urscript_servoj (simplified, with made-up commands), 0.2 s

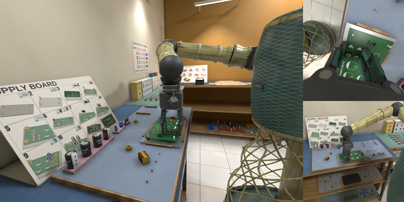R joints 102 16 76 111 -82 -76 16, 590 133 60, 0 0 -100, 97 -25 -1, 47. Torso joints 557. Base. Camera 627 648 300, 7 -97 -24, -100 -6 -5
servoj([1.7856, 0.2877, 1.3188, 1.9317, -1.4366, -1.3191, 0.2806])
rq_move(148)
set_torso([0.557])
set_base([0.000, 0.000, 0.0000])

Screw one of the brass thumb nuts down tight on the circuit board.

servoj([1.8014, 0.2964, 1.3270, 1.9290, -1.4170, -1.3284, 0.2274])
